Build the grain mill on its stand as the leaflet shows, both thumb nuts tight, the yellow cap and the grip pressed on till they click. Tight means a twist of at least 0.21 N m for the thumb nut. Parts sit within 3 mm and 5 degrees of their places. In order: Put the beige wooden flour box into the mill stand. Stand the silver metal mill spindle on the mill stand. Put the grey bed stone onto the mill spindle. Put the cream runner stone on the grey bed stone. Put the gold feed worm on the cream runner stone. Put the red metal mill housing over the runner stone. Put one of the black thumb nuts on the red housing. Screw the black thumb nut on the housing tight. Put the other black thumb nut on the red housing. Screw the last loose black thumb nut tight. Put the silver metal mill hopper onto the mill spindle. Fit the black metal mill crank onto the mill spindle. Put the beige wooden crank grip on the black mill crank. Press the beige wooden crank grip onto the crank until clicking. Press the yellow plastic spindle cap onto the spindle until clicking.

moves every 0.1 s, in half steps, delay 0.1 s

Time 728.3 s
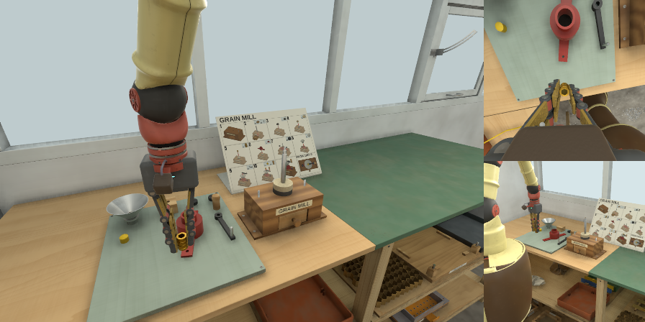C523 R472574345499600501598501522019e519425295

R560386557498494498500
R568396565500492498500
R575406571500492498500
R582416578500492498500
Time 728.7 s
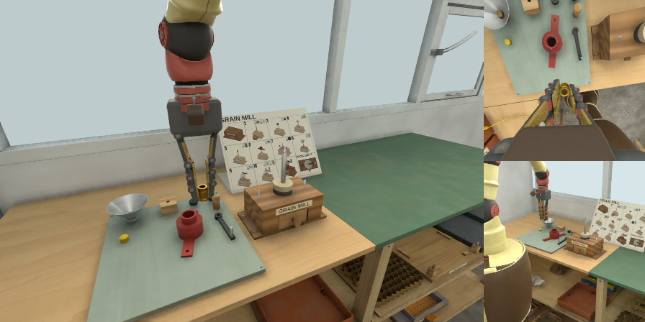C523 R484553358499600500596501527019e532416292

R585424581498492498500
R588432586500492500500
R592440588500492500500
R596450589500492498500
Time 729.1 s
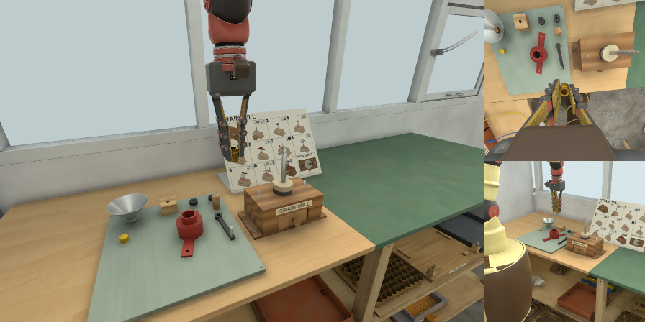C523 R502540375499600500595501532019e542413296

R598460590500492498500
R597474592502494498500
R595484591502494498500
R584504577
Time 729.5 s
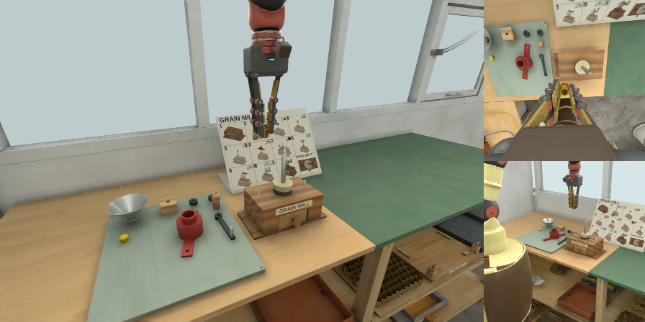C523 R518534392499600499593501536019e547415302

R567518561500496498500
R542530535
R521532517
R506526501
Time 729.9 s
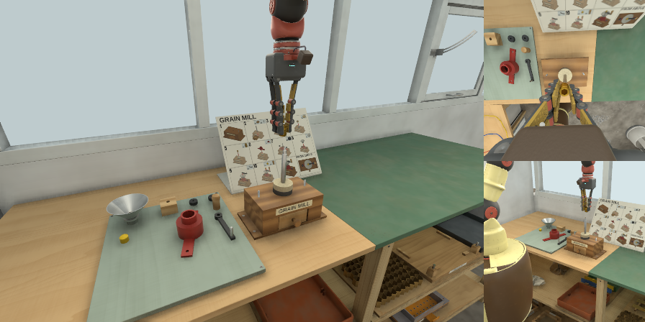C523 R531540404500600499592500538019e552422312

R500514498
R498504498502500500500
hold
hold
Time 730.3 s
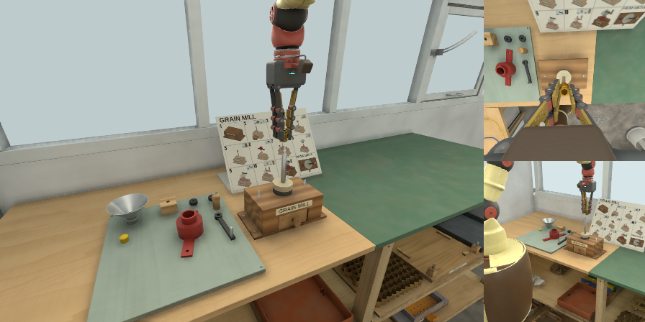C523 R531542404500600500592500538019e552423313

R501496496
hold
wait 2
R497494493
hold
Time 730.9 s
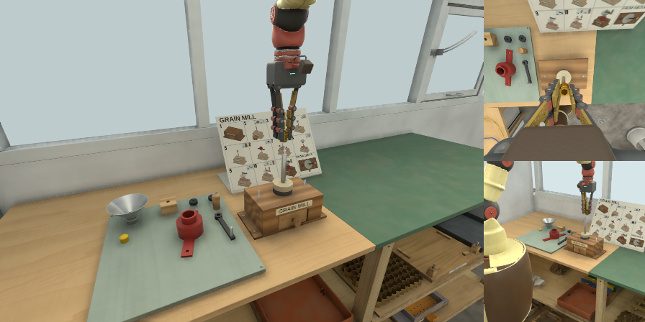C523 R531542404500600500592500538019e552423313

hold
R499496496
hold
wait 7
R502500492
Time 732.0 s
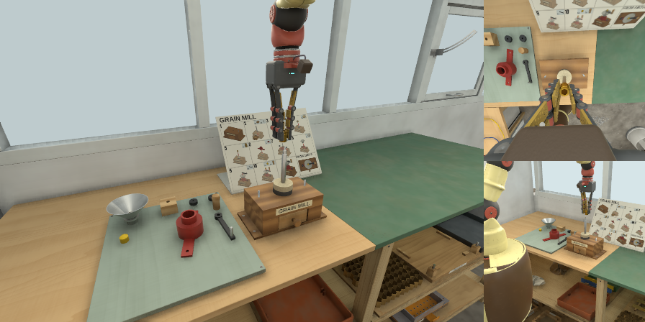C523 R530542403500600500592500538019e552422313

R502502488
R503502486
R503500486
R504502489
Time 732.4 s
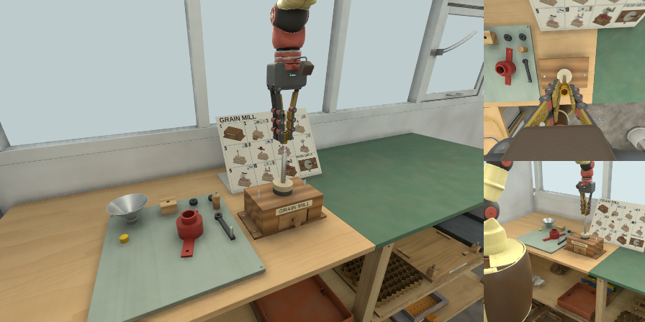C523 R531543402500600500592500538019e552422312

R504504489
R502506492
R499506494
R499506496
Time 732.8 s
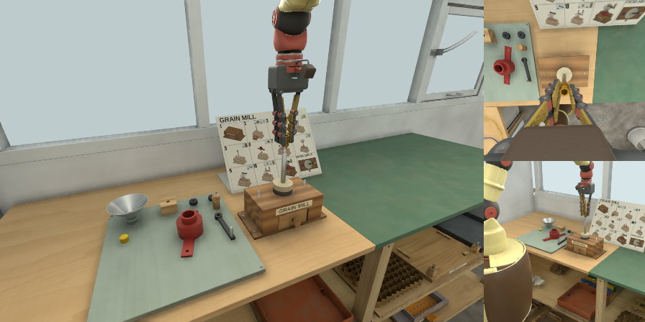C523 R531545400500600500592500538019e552422312

R501506496
R501508496
R501508496
R501508496
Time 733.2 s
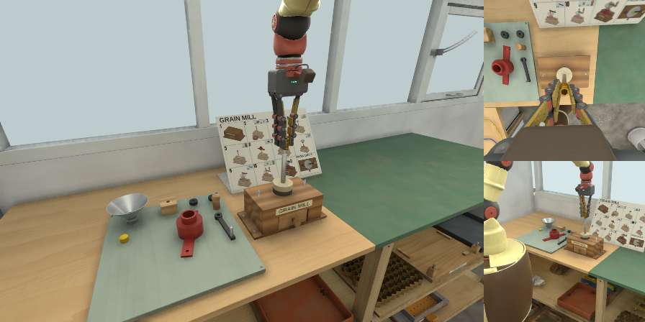C523 R531547400500600500592500538019e552423313

R500506498
R499506496
R499508496
R499508496
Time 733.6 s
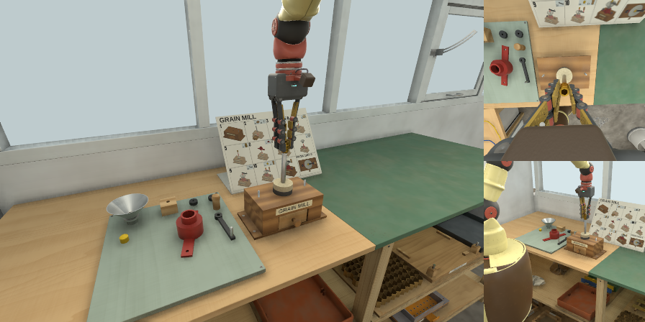C523 R531549400500600500592500538019e552424313

R501508496
R500506498
R501504496
hold
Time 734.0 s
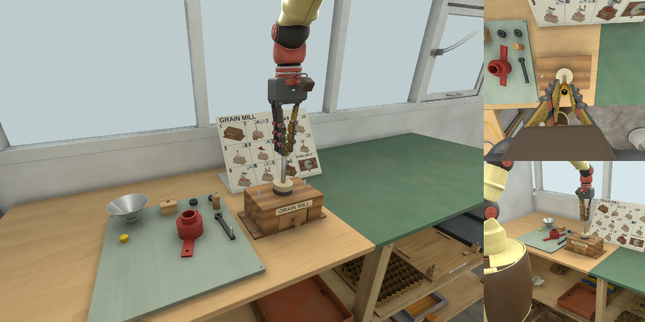C523 R531552400500600500592500538019e551425314

hold
R501498496
R500514498
R498532498
R498552498
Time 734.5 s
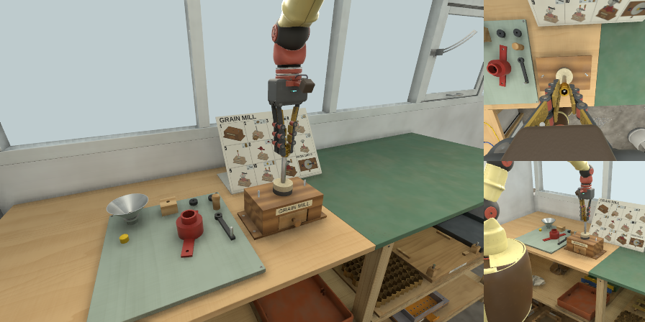C523 R532553400500600500592500538019e551425315

R498560498
R501560496
R501552496
R501538496
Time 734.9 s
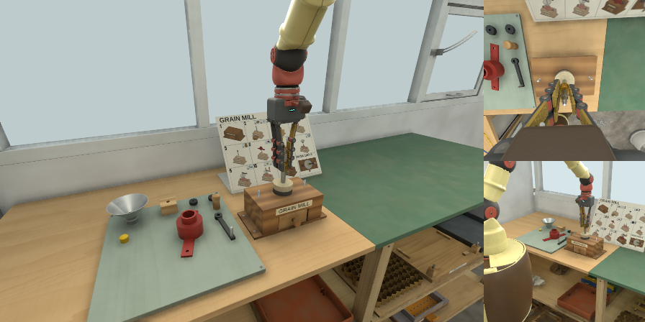C523 R531565401500600500592500538019e550431320

R501528496
R500516498
R498510498
R498504498
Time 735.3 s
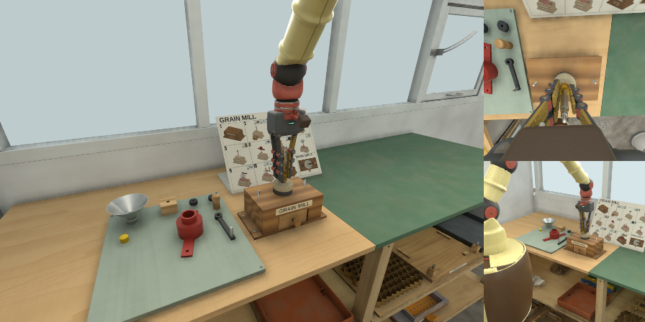C523 R531572401500600500592500538019e550434322

hold
R501498496
hold
hold
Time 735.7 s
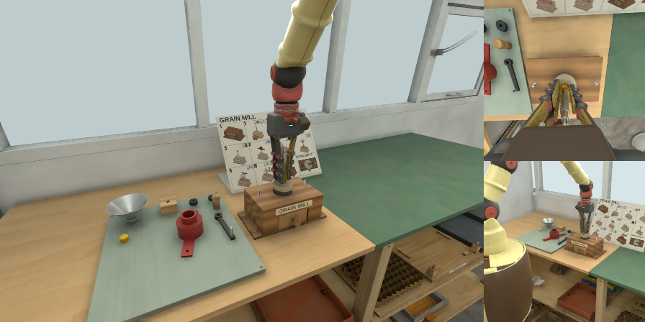C523 R531573401500600500592500538019e549435323

R501498496500500500513
hold
hold
hold
hold
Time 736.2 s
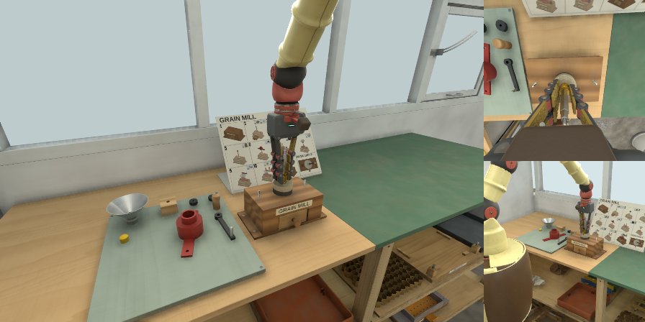C523 R531573401500600500592500538023e550435323

hold
hold
hold
R498474498
R498450498
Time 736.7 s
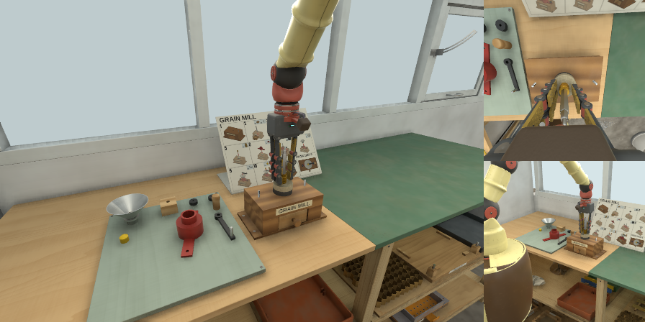C523 R531572400500600500592500538032e550434322

R500418498
R501400496500500500530
R500382498
R495380497500498500500
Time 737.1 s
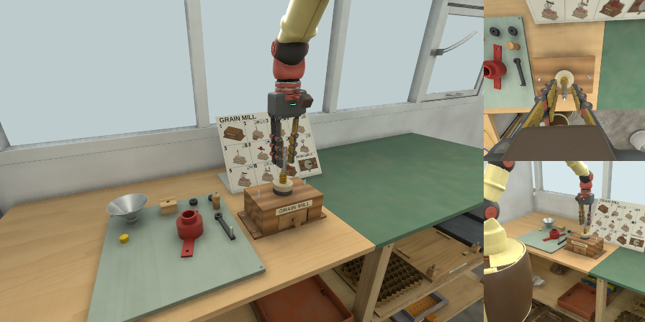C523 R531557400500600501592500538032e551428317

R468392489500488500500
R437416481498476500500
R406458470498464500500
R390496467498454500500
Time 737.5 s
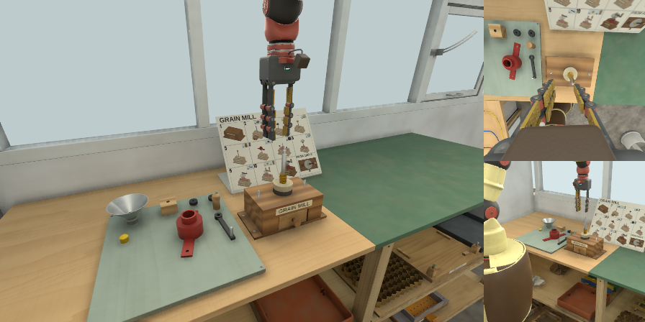C523 R523538398500600500588500548046e550420309

R385528464500448500500
R389540465500444500500
R395548464500442502500
R399554465500440502500
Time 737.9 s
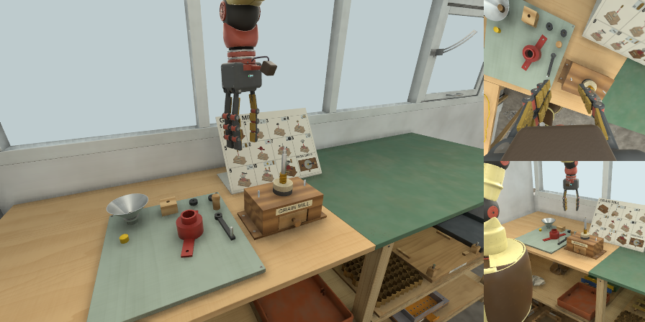C523 R498545390501600500560500580062e537423308

R401562467500440502500
R403568468500440502500
R408576471500442502500
R416582472500446502500
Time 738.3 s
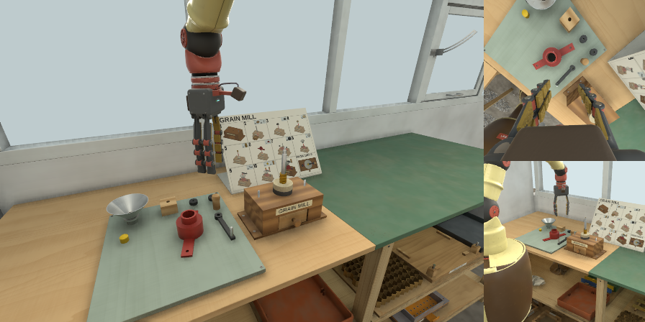C523 R478559384501600500522500597062e525431310

R432580476502454502500
R447574481502462502500
R464564486502472502500
R477556491500480502500
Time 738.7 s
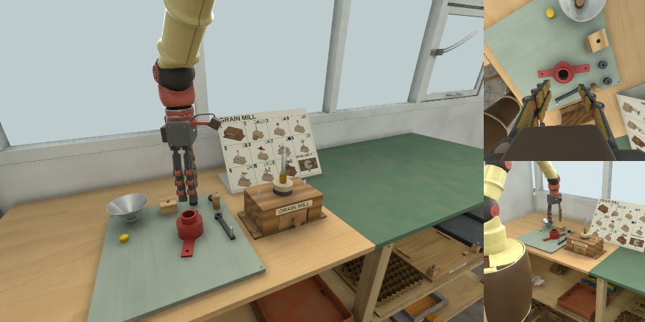C523 R466575380501600500495500600062e515441313

R489540496500488502500
R496528497502494502500
R500514498502498502500
R502506498
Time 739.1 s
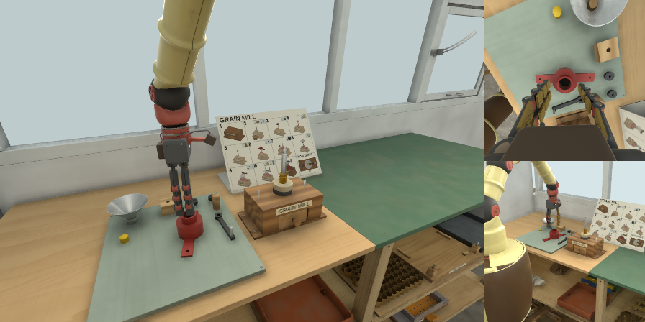C523 R464582380500600500489500599062e513445315

R502500498
hold
R502498498
hold
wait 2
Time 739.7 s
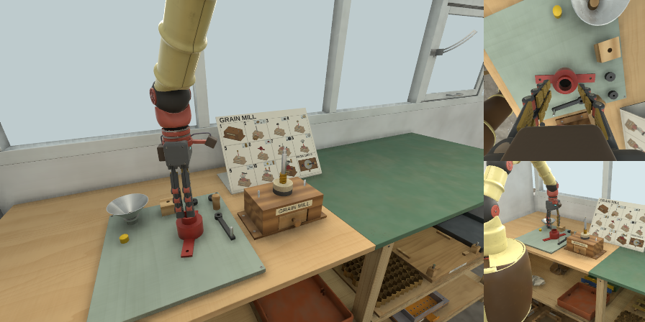C523 R464583380500600500489500599062e513446315

hold
R504496501
hold
R504498501
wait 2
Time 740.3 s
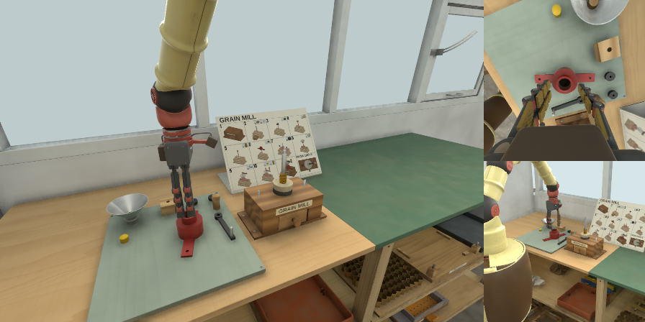C523 R464583380500600500489500599062e513446315

hold
R500510500
R500524502
R500534500
R500530500
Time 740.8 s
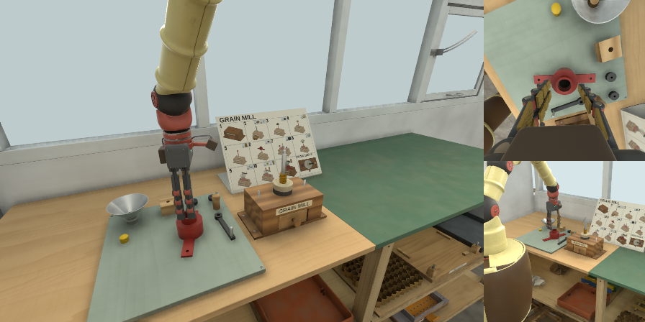C523 R464585380500600500489500599062e513448316

R502524498
R502514498
R502506498
R503502496500502500460
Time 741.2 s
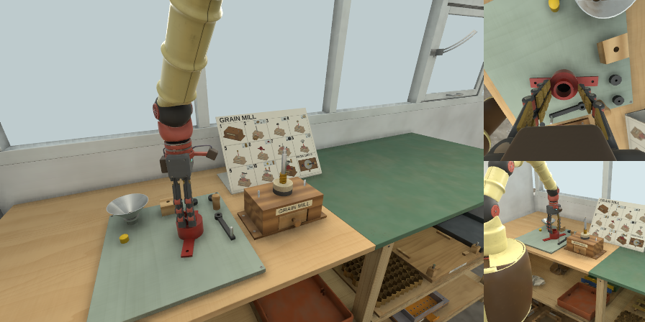C523 R464591381500600500489500599062e511451318

R502500498500502500460
R502498498500500500460
Re494502511
R502496498500500500460
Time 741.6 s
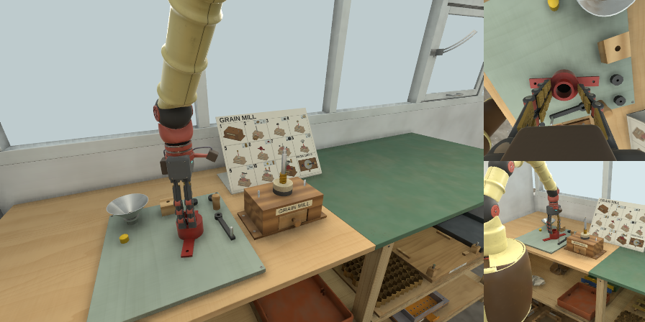C523 R464592380500600500489500599053e511452318

R502496498500500500460
R500496500502500502460
R500496500502500502490
R502496498500500500490
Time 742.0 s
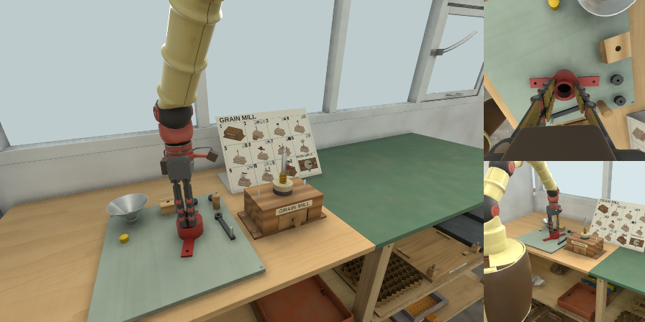C523 R464592380500600500489500599041e511451318

R502496498500500500490
hold
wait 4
R502474498
R504448499500504500500
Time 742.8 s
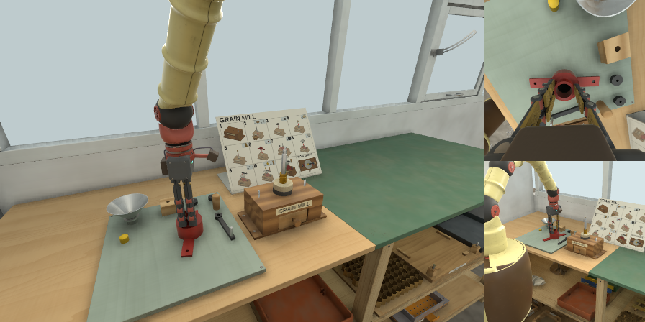C523 R464592380500600500489500599041e511451318

R506412501500514500500
R512390500500524500500
R519372506500532500500
R529368508500538498500
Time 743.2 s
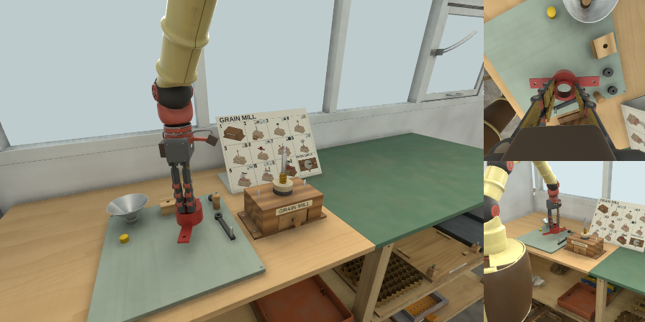C523 R465578381499600500498500600041e515442314

R540372512498546498500
R552376515498550500500
R567382520498552500500
R579390522500552500500
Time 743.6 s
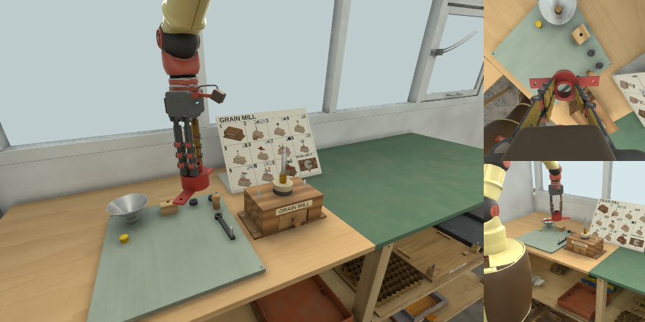C523 R474550383499600500532500595041e526426306

R591400525500554498500
R601414527500554498500
R610430531498552498500
R617444535500552500500
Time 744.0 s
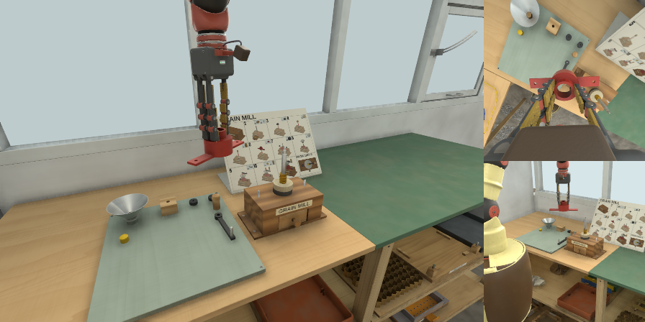C523 R492531389500600500564500577041e538418303

R623458536500550500500
R626472534500546498500
R616490530500538498500
R599504527500530498500
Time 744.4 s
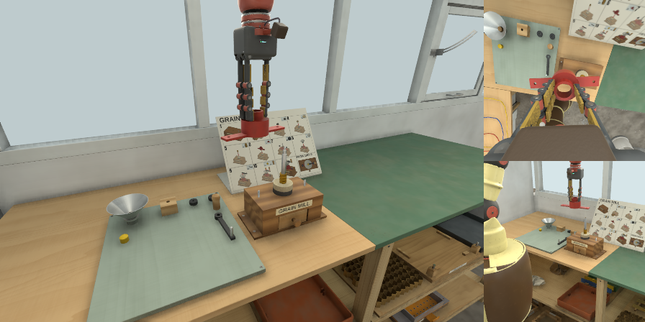C523 R517525396499600500586501551041e549416304

R576518518500522498500
R555526511500514498500
R530528504
R510524500
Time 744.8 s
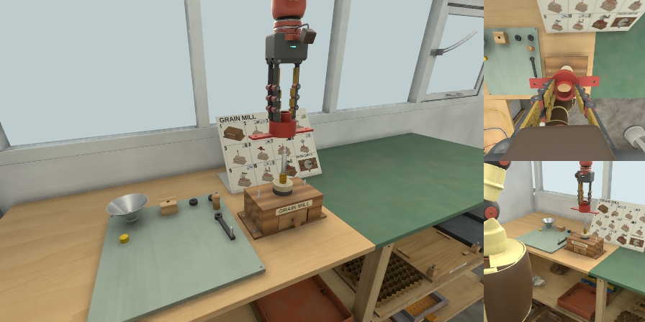C523 R530529401499600500592501539041e553417307

R501516496
R499508496
hold
hold
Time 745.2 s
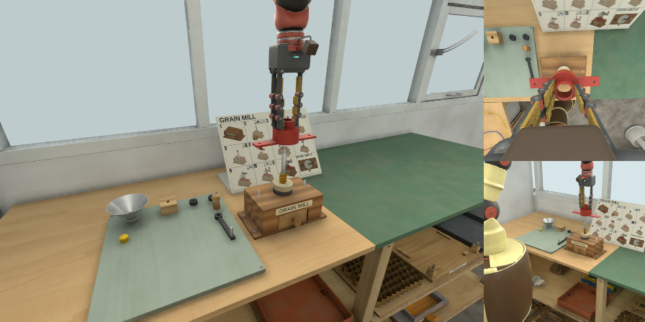C523 R532533401500600500592500539041e553418308

hold
hold
hold
R497494495
hold
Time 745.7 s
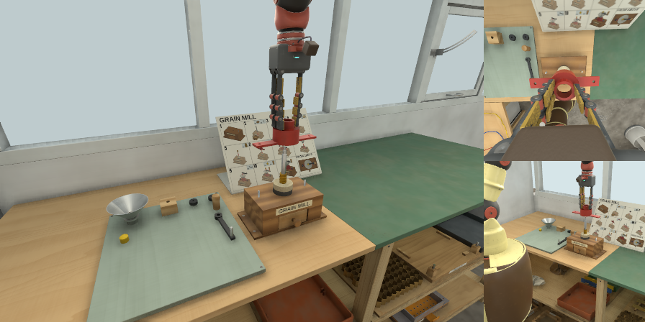C523 R532533401500600500592500539041e553418308

hold
hold
R501516494
R501542494
R499576494
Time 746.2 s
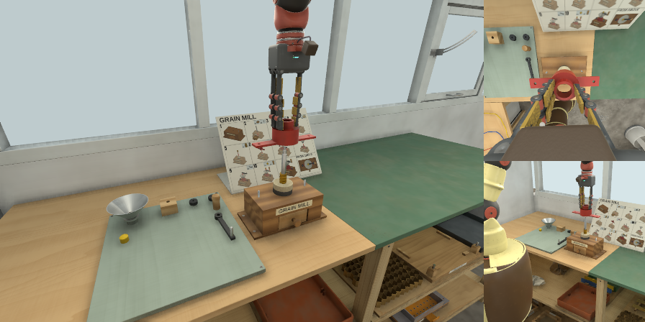C523 R532536401500600500592500539041e553420310

R499590496
R499594494
R501580496
R501560496
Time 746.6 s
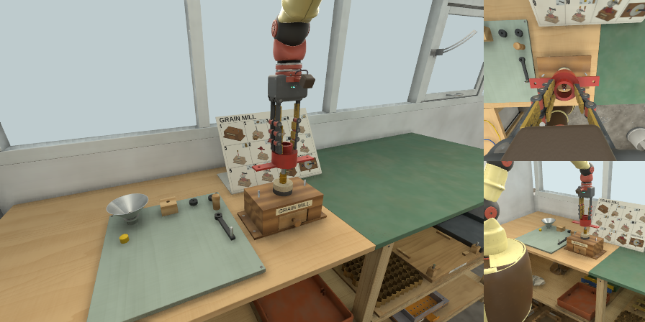C523 R531554401500600499592500539041e551427316

R501542496
R499524496
R499514496
hold
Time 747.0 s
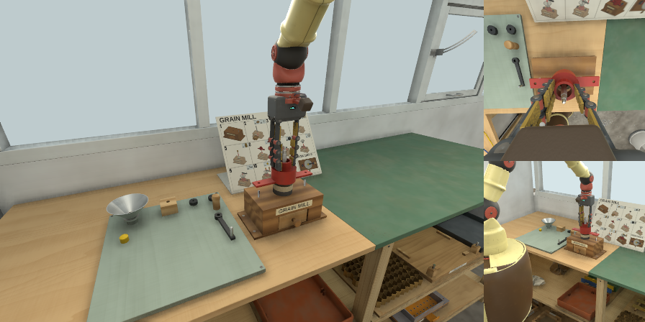C523 R531563401500600500592500539041e550430319

hold
R501494496
hold
hold
